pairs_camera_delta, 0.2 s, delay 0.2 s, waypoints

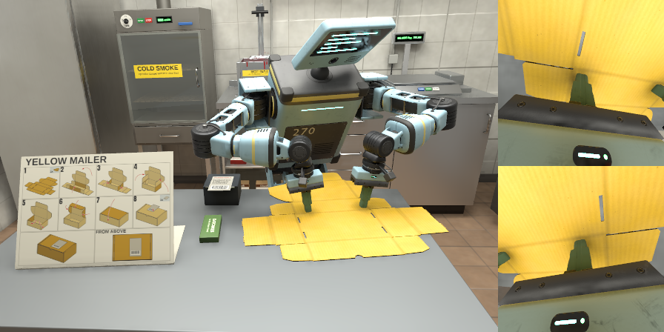R 193 137 1163, 17 92 36, -98 19 -1, 0. L 380 125 1175, -11 93 35, -99 -8 -12, 0. Base. Camera 583, -4 -93 -37

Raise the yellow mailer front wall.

R: position x=-1 y=+1 z=-3 | L: position x=+0 y=+1 z=-2 rotation rx=+0.2 ry=-0.4 rz=-0.1 grip=+5 | base forward=+0 left=+0 turn_left=+0.0
